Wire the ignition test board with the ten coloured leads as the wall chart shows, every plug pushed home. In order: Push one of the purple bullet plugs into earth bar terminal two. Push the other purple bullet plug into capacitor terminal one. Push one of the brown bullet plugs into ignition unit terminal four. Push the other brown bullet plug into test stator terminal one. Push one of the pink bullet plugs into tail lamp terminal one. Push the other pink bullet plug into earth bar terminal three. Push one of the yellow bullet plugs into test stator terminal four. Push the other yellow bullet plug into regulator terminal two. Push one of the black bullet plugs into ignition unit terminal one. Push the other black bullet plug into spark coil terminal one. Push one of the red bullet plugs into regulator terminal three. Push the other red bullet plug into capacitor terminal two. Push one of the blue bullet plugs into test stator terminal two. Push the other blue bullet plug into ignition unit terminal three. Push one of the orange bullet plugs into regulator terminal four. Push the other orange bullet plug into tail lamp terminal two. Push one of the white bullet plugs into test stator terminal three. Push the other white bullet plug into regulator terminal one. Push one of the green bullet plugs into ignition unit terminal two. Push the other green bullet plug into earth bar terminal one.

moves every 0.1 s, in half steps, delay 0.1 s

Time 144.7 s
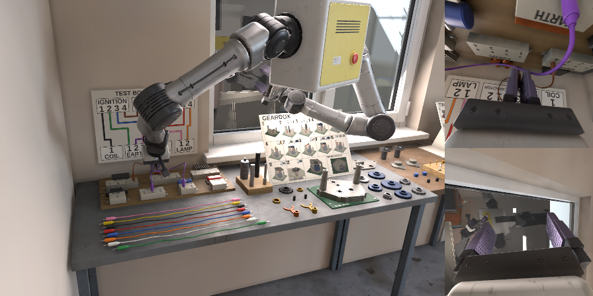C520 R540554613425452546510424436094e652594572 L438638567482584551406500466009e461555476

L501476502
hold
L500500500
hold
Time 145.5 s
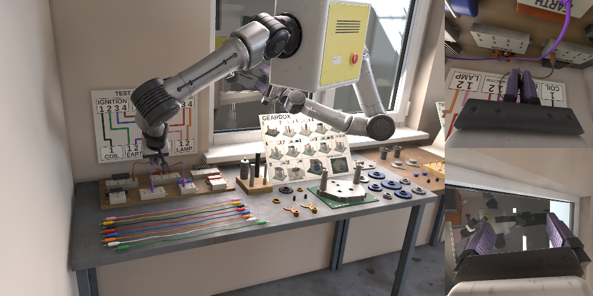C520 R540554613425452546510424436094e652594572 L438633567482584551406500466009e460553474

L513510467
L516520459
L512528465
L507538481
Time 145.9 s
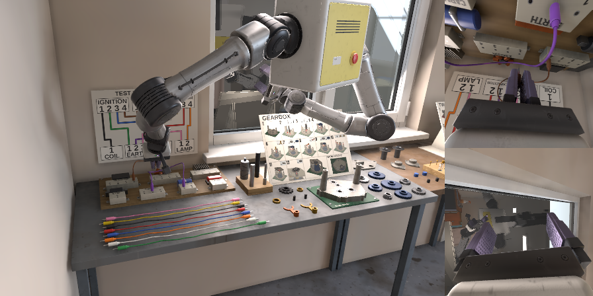C520 R540554613425452546510424436094e652594572 L441635562482584551406500466009e462552471

L501546497
L496540515
L491528528
L486514536
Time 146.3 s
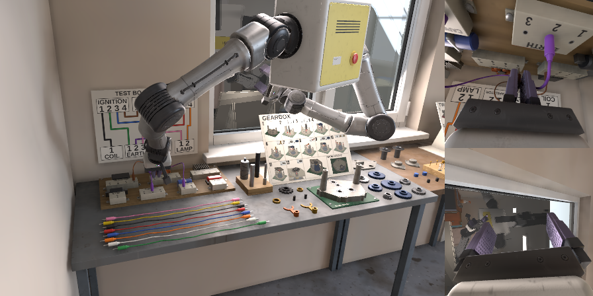C520 R540554613425452546510424436094e652594572 L441644560482584552406500466009e463556473

L484504536
L488498530500498500500
L492496524
hold
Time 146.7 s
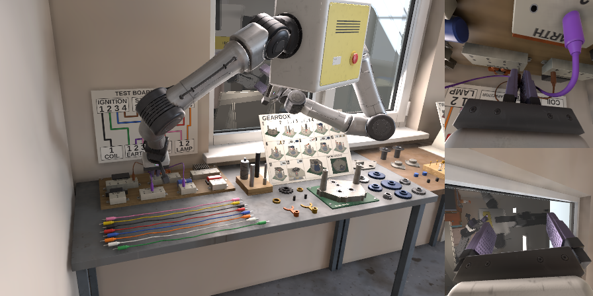C520 R540554613425452546510424436094e652594572 L438645568481584552406500466009e462560479

hold
hold
hold
hold
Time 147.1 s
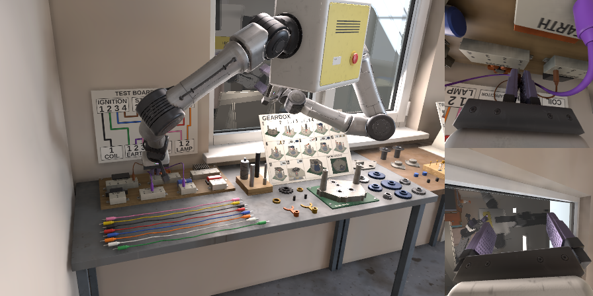C520 R540554613425452546510424436094e652594572 L438645569481584551406500465009e462560480

L500504500
L500508500500502500500
L500512500
L500510500
L500508500
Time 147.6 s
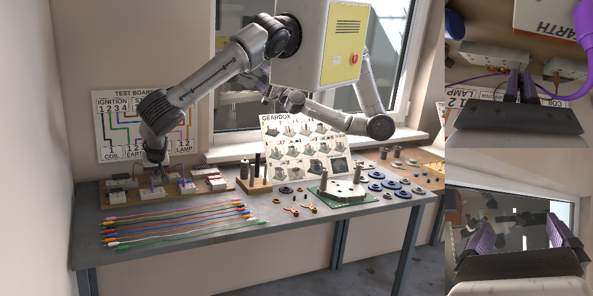C520 R540554613425452546510424436094e652594572 L438647569482584552406500466009e462561480

L500508500
hold
hold
hold
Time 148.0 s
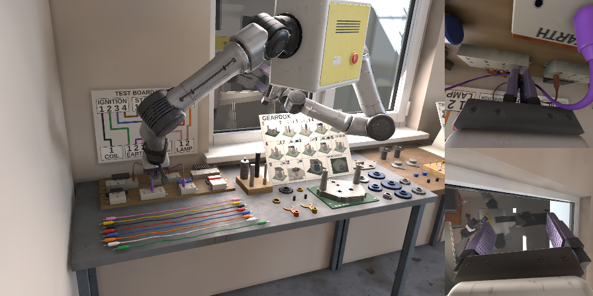C520 R540554613425452546510424436094e652594572 L438648569482584552406500466009e463562481

L500508500
L502512499
L502516499
L504516498
L504520498
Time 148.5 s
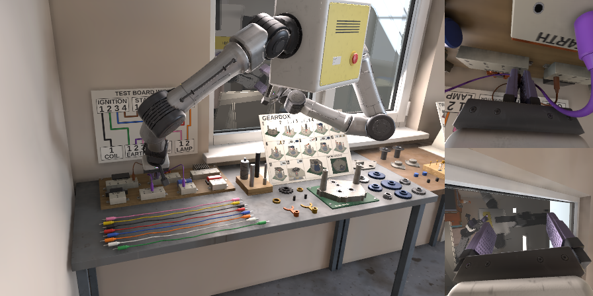C520 R540554613425452546510424436094e652594572 L438649569482583552406500466009e463562481

L504522498
hold
hold
L504512498497500499500
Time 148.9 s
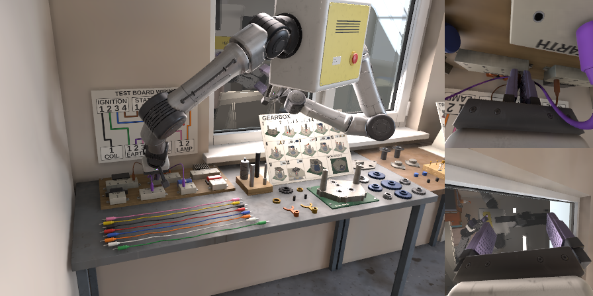C520 R540554613425452546510424436094e652594572 L438650569481583553406500466009e464563481

hold
L502508499
L500502500497500499510e492494506
L500500500497500499508
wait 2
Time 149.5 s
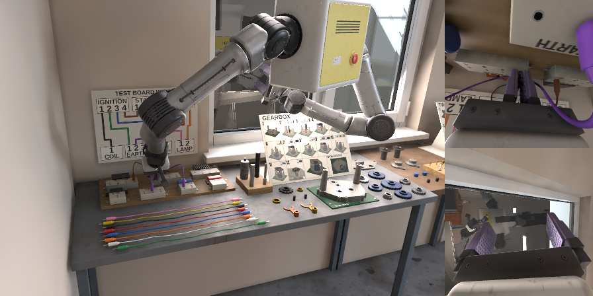C520 R540554613425452546510424436094e652594572 L438650569482583552406500467009e463563482

hold
hold
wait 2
L503480496497498499500
L505460491496494497500
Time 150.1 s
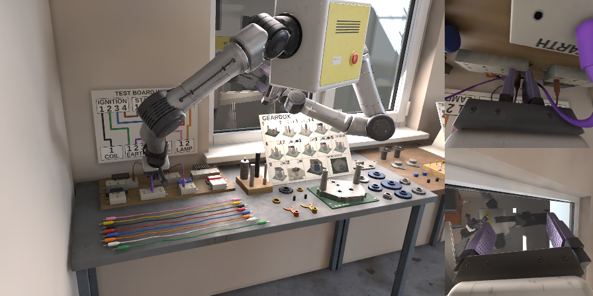C520 R540554613425452546510424436094e652594572 L438650569482583552406500466017e462562482

L510436484491488495500
L520422482483482493500
L532420478475474490500
L542428476471468485500
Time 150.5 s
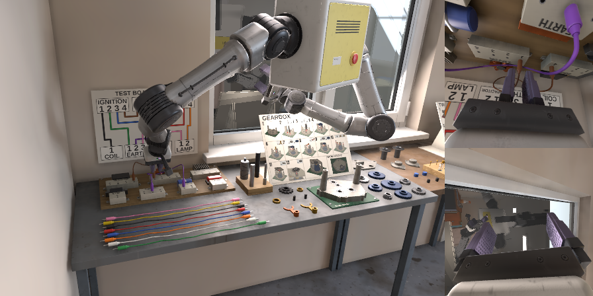C520 R540554613425452546510424436094e652594572 L440638566480587544409501459017e461556476

L552450471468464480500
L559470470469462477500
L565488469470462474500
L567496468471460472500
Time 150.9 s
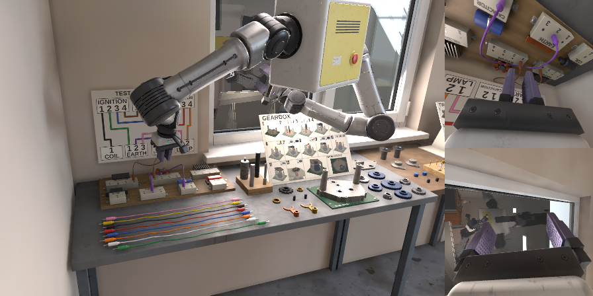C520 R540554613425452546510424436094e652594572 L450627560485597520422500437017e460552475

L569500467473460471500
L571500468474462468500
L572500470477462466500e502506504
L572500470481460465500
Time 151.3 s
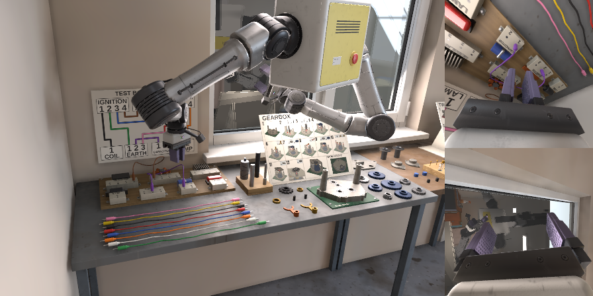C520 R540554613425452546510424436094e652594572 L465626553503600498443500418017e461555476

L568504472483460464500
L567510473485462463500
L567518477488462461500
L563524479490462460500
